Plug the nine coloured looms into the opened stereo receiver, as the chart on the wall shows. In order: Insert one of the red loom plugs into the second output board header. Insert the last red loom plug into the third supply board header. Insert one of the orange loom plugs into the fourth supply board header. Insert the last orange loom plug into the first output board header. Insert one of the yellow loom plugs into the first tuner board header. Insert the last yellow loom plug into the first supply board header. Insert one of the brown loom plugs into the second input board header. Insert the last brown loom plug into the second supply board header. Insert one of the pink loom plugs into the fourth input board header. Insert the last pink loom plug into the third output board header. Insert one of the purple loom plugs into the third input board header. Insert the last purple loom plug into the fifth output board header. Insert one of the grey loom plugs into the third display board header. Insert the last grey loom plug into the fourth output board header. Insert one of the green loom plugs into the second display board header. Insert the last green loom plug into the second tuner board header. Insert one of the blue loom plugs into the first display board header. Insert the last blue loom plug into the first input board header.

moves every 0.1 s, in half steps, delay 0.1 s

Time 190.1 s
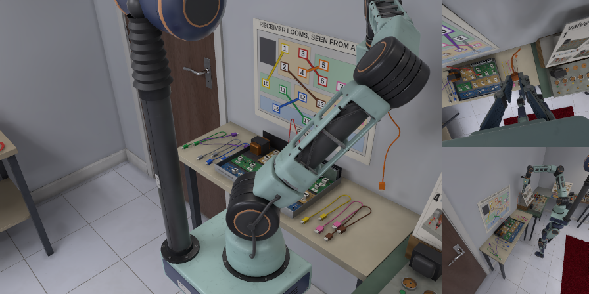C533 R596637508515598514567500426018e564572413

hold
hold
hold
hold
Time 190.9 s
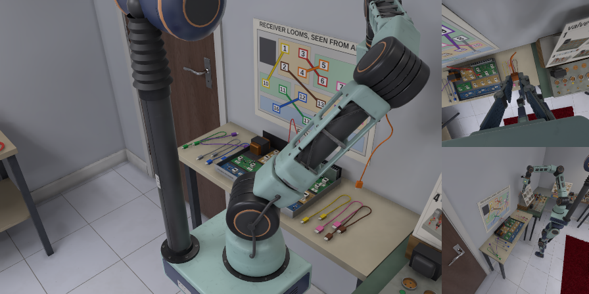C533 R596637508515598514567500426018e564572413

hold
hold
hold
hold
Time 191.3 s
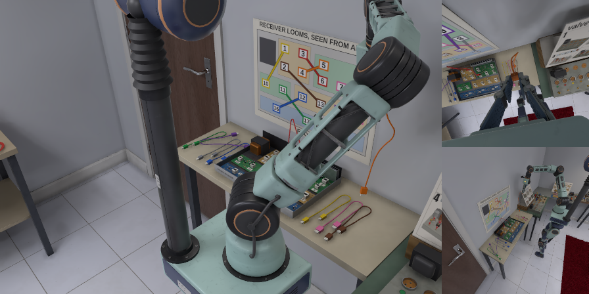C533 R596637508515598514567500426018e564572413

hold
hold
hold
hold
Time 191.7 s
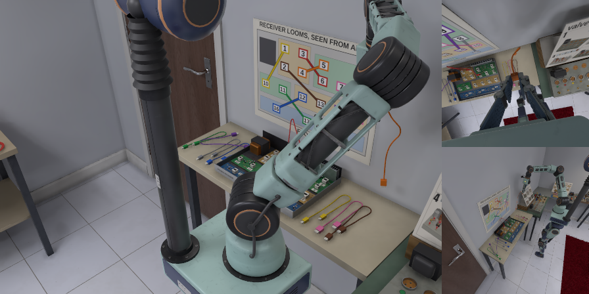C533 R596637508515598514567500426018e564572413

hold
hold
hold
hold
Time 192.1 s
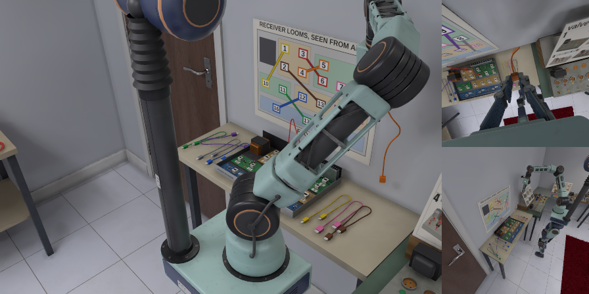C533 R596637508515598514567500426018e564572413

hold
hold
hold
hold
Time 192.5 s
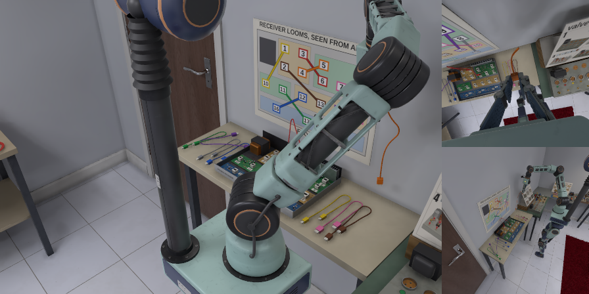C533 R596637508515598514567500426018e564572413

hold
hold
hold
hold
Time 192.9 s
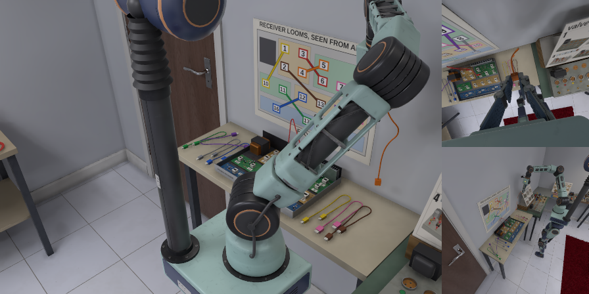C533 R596637508515598514567500426018e564572413

hold
hold
hold
hold
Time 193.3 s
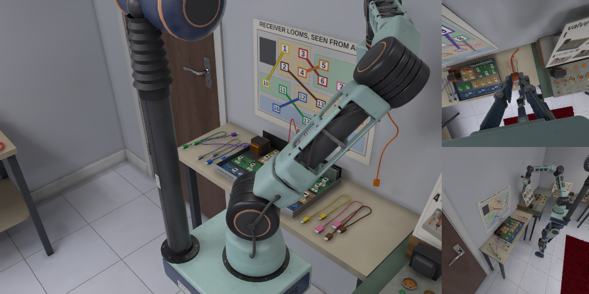C533 R596637508515598514567500426018e564572413

hold
hold
hold
hold
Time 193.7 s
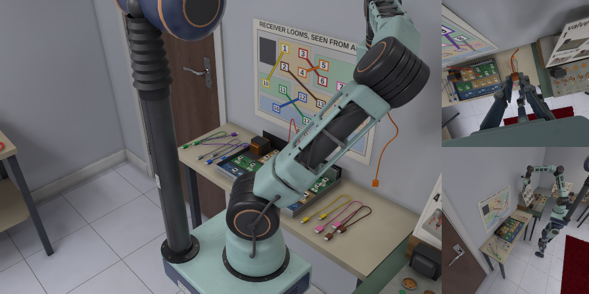C533 R596637508515598514567500426018e564572413

R496500502
R472500514
R443500528
R420500538
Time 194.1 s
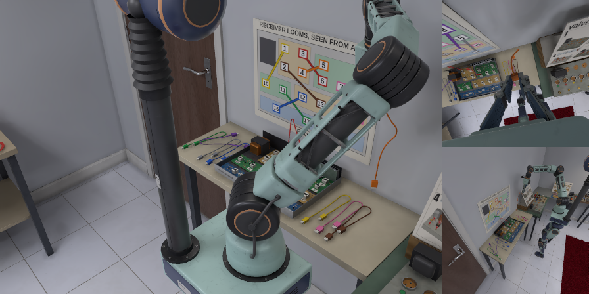C533 R595637509515598514567500426018e563572414

R408498545
R406498548
R405500549e481490540
R406500548e482494541
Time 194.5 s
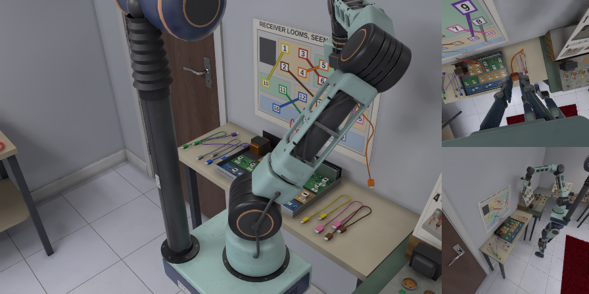C533 R575637518516598513567499426018e557568421

R406500548e480494545
R404500547e476494550
R404500547e475496551
R406500548e476500554
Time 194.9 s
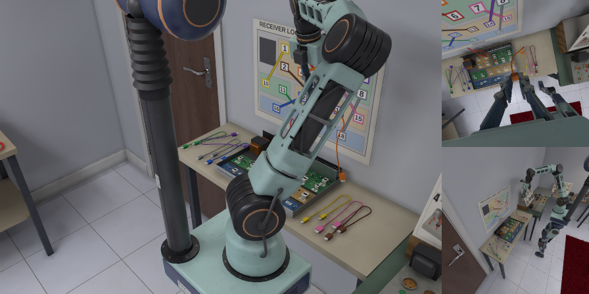C533 R554637529515598513567499426018e553566432

R406500548e475504558
R404500547e474508560
R403500548e470510562
R406500548e467514565
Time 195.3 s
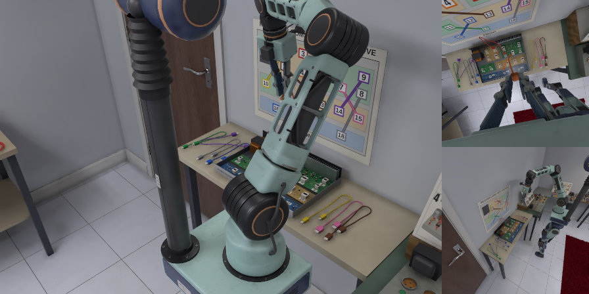C533 R533637539515598513567500426018e547567445

R406500548e465518566
R403500548e461520568
R403500548e455522569
R409500547e450524565
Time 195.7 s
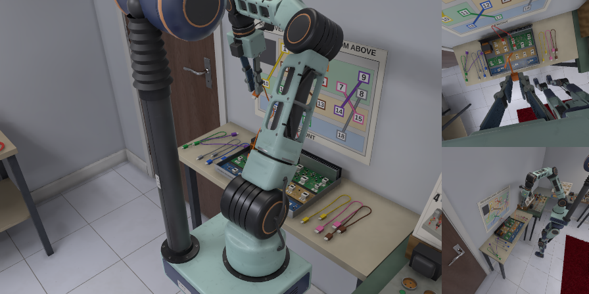C533 R515637548515598513567500426018e539571460

R418500542e452526556
R435500532503500500500e459522542
R456500520
R480498510
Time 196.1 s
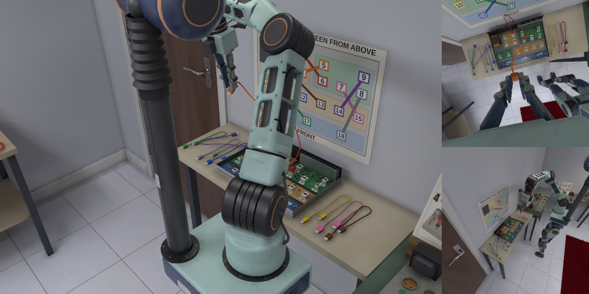C533 R494637558515598513567499426018e528577473

hold
hold
hold
R498500499
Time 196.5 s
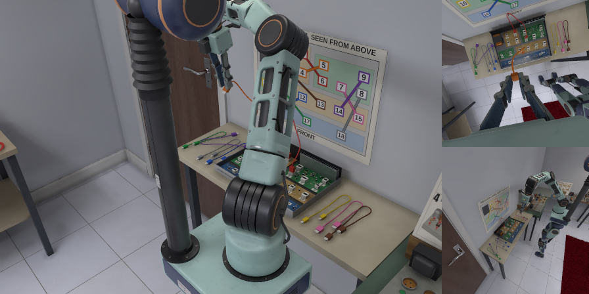C533 R491637559515598514567500426018e526578474

hold
hold
hold
hold
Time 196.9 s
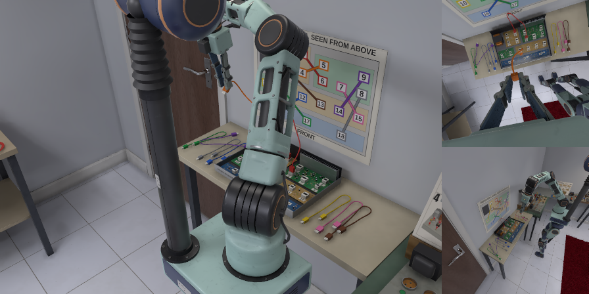C533 R491637559515598514567500426018e526578474

hold
hold
hold
hold
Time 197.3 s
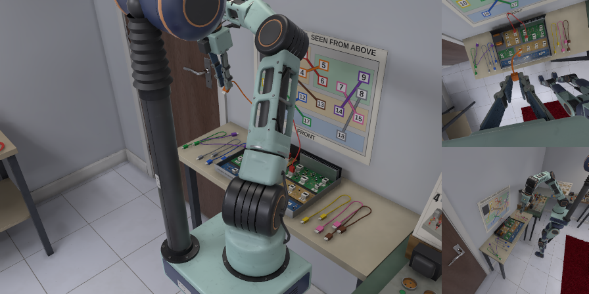C533 R491637559515598514567500426018e526578474

hold
hold
hold
hold
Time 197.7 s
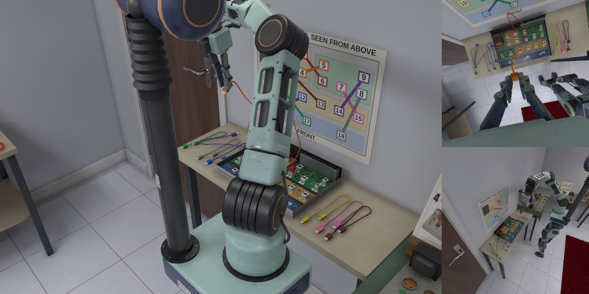C533 R491637559515598514567500426018e526578474

hold
hold
hold
hold
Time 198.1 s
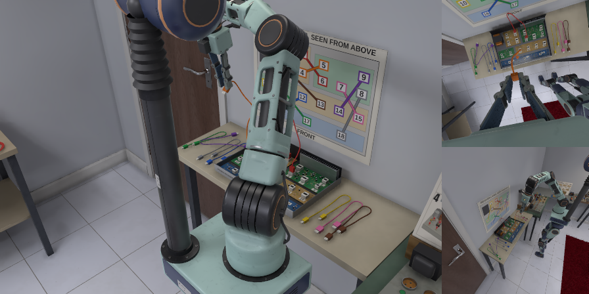C533 R491637559515598514567500426018e526578474

hold
hold
hold
hold
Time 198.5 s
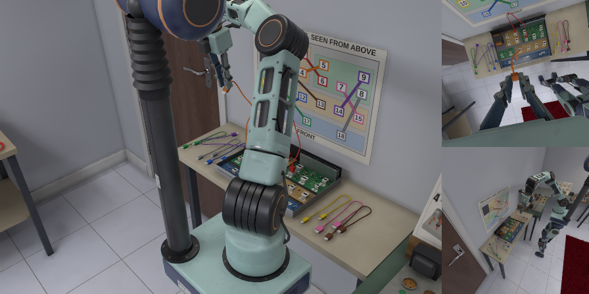C533 R491637559515598514567500426018e526578474

hold
hold
hold
hold
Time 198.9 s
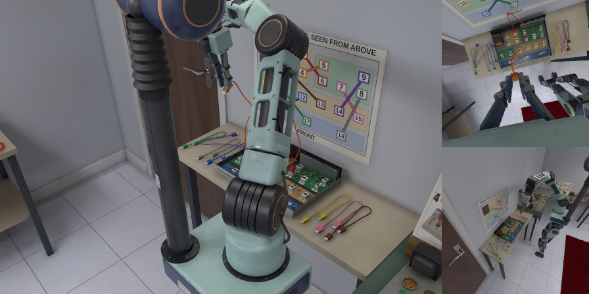C533 R491637559515598514567500426018e526578474

hold
hold
hold
hold
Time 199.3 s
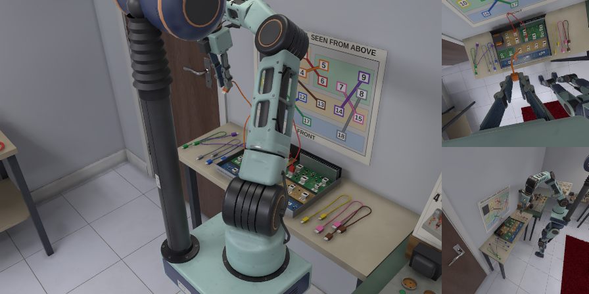C533 R491637559515598514567500426018e526578474

hold
hold
hold
hold
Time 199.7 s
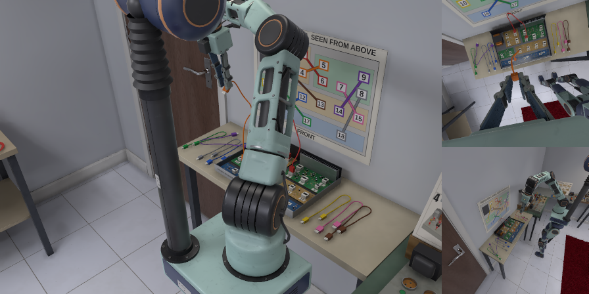C533 R491637559515598514567500426018e526578474

hold
hold
hold
hold
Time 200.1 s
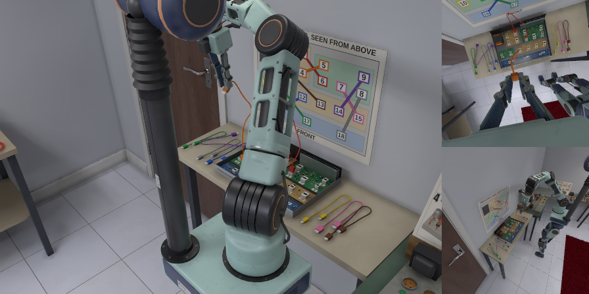C533 R491637559515598514567500426018e526578474

hold
hold
hold
hold
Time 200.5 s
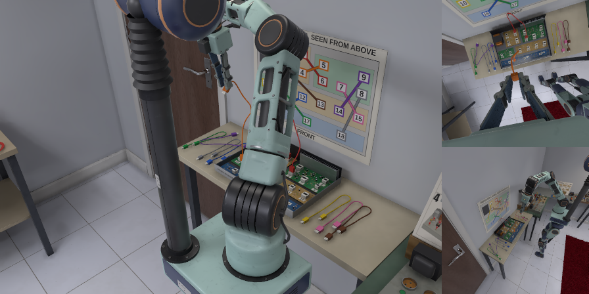C533 R491637559515598514567500426018e526578474

hold
hold
hold
hold
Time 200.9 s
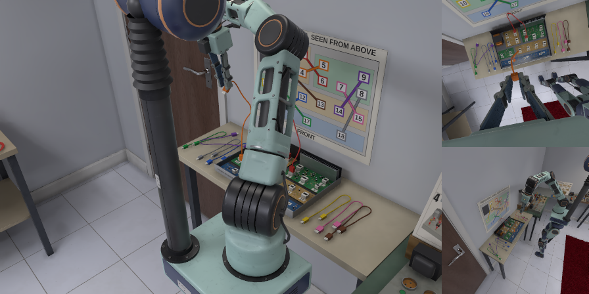C533 R491637559515598514567500426018e526578474

hold
hold
R502530497
R508562493
R506584495
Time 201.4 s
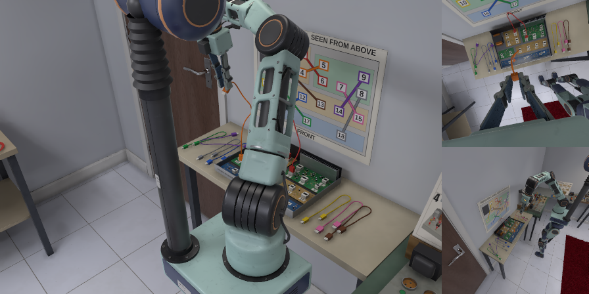C533 R491640559515598514567500426018e527578474

R504596498
R508602503502500497500e520524517
R517602510506500495500
R536592521514500488500
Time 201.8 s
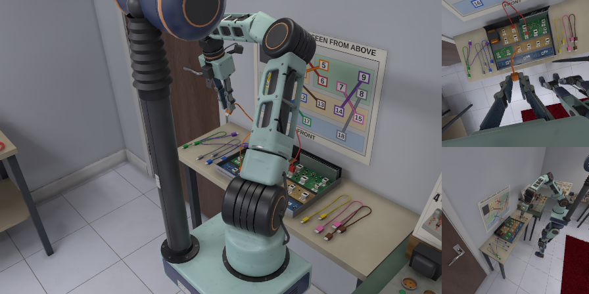C533 R492657558516598514567500426018e531581476

R555578530520500480500
R565570537523498475500
R569566541526498472500
R569566541526500472500e487518521
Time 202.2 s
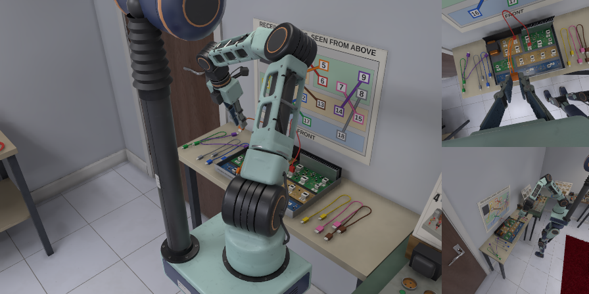C533 R503678564529592526567500426018e532584479

R568564539526500472500e488528526
R568564539526500472500e485534531
R569564541527500473500e484542535
R569566541526500472500e485552541
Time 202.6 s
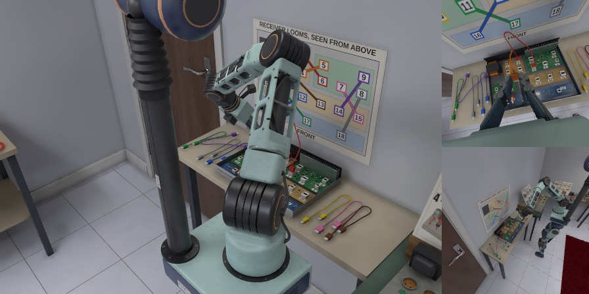C533 R518693573547578541567499425018e529590484

R565566537524500473500e487564542
R552570533521498478500
R538572525516498485500
R524572515510500490500
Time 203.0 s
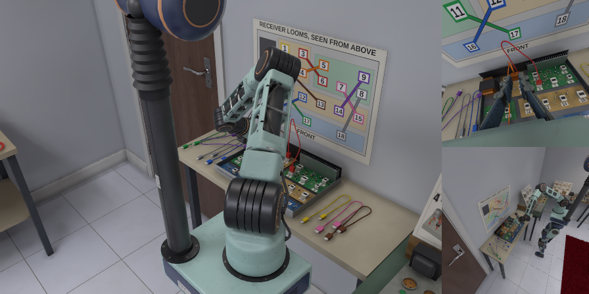C533 R532709581560560553567500426018e526603493

R512572507505500494500
R503558502
R500542500e502536511
R500522500
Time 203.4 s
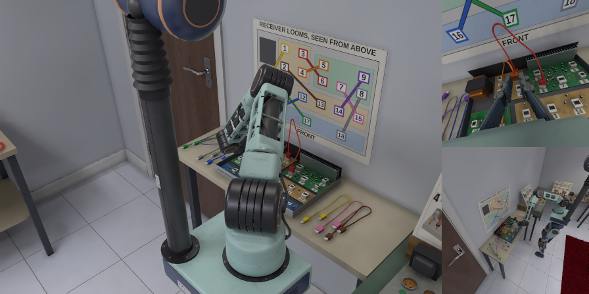C533 R535724583562555556567500426018e523616499

hold
hold
hold
hold
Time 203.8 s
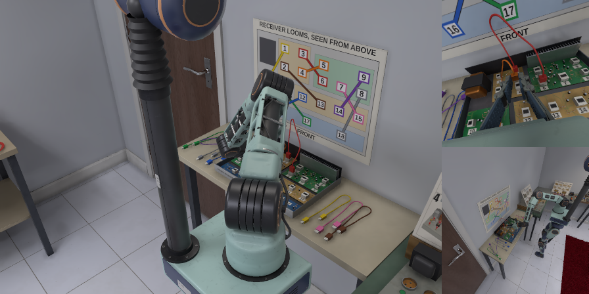C533 R535727583562555556567500426018e524619500

R500506497
R496512495
R495516494
R494516495
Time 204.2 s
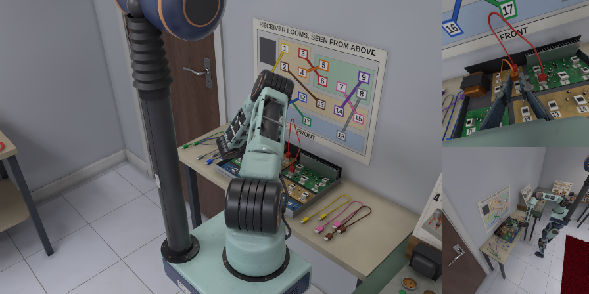C533 R535727582562555556567500426018e524620500

R498512499
R502510501
R502510504
R502510504
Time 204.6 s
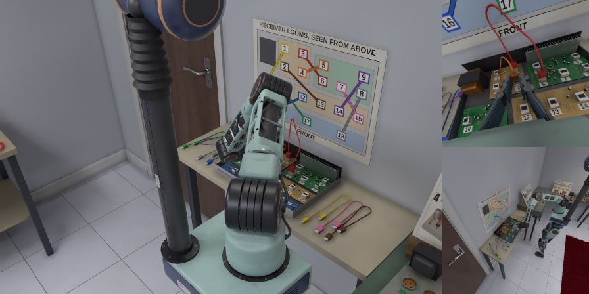C533 R534731582562555556567500426018e523622501

R502512501
R500518500
hold
hold
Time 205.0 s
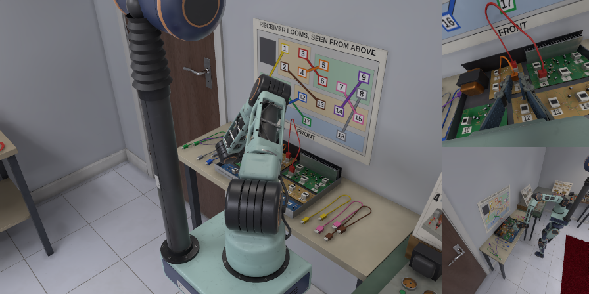C533 R534731582563553556567500426018e522623501

hold
R502518501498500503500
R502510501
R502498501
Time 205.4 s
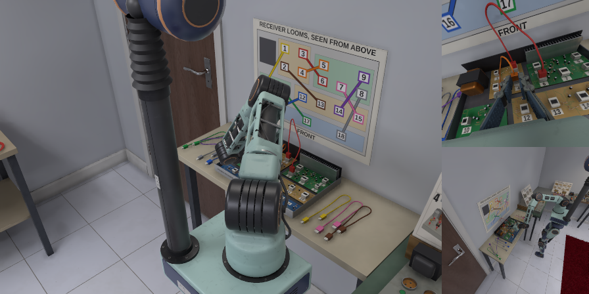C533 R534731582563553557567500425018e522624501

R500492500
R498492499
R497500498
R497506500
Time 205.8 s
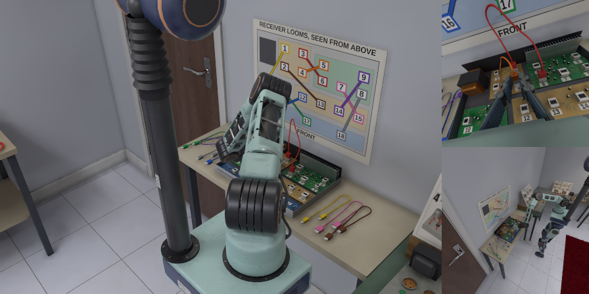C533 R534730582562555556567500425018e523622501

R500510500
R500510500
R498512499
R498514499
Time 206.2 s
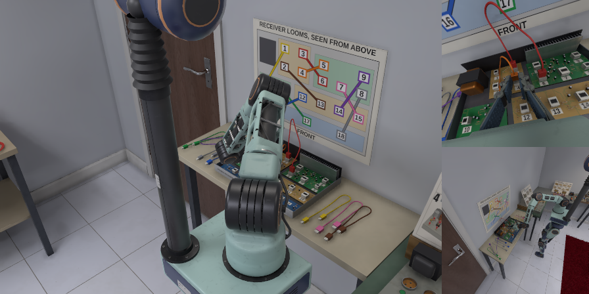C533 R534731582563554556567500425018e522623501

R498516499
hold
R499514502
hold
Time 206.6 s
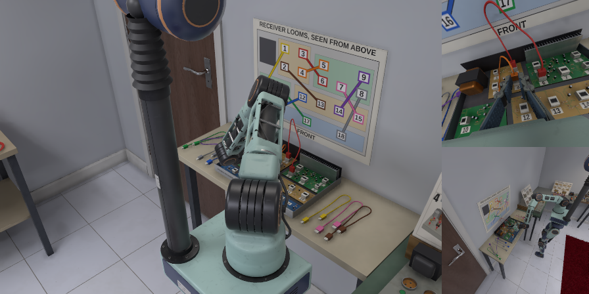C533 R534732581563553556566500425018e522624501

hold
R499516502
R499520502
R499524502e509516501
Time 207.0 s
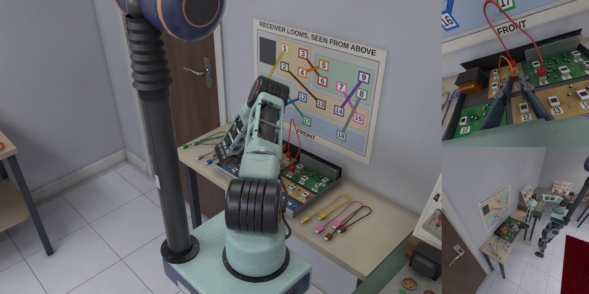C533 R534732581564553556566500425018e522624501

R499528502
hold
hold
hold
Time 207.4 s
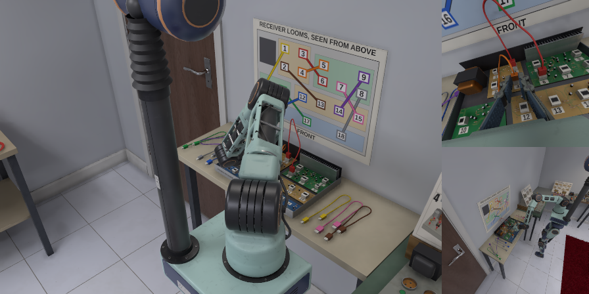C533 R534733582564552556566500425018e522626502

R498522499
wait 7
R500510500
R498502499496498505510
R498500499496498505507
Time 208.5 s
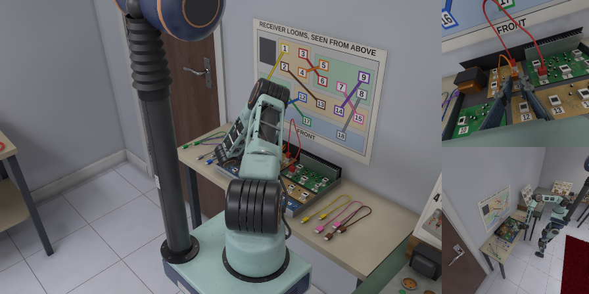C533 R534733582564552557566500425018e522626502

hold
hold
R498496499500500500500
R487478491
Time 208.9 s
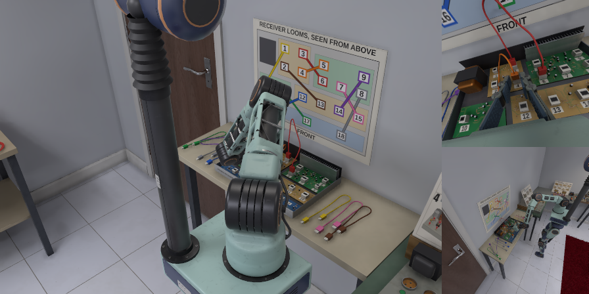C533 R534733581562555556567500426025e523624501

R475456480
R474432478
R482418484e504432478
R485414489492502507500e515426469
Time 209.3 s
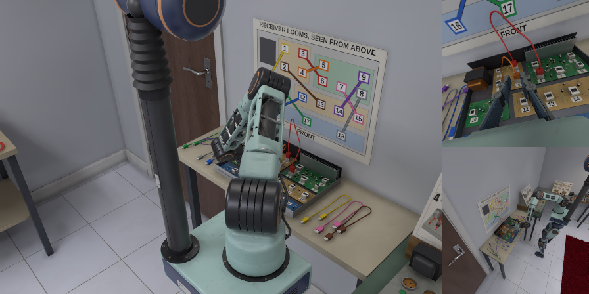C533 R530725578562554557567500426025e522616499

R485424494484502515500e521426464
R480452493479502522500e526444467
R476484492477500525500
R473498493474500528500
